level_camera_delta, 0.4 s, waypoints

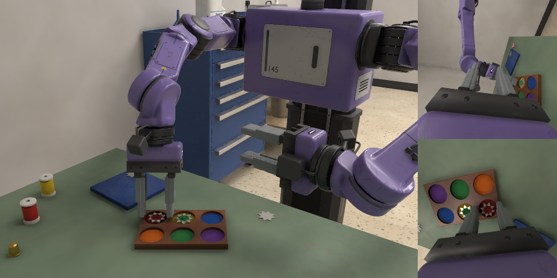R -95 382 600, 0 97 -25, -100 0 0, 40. L 73 251 599, -77 0 64, 0 100 0, 40. Camera 1211, 0 38 93, 100 -1 0

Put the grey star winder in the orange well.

R498487509502505499509 L500500500500500500500
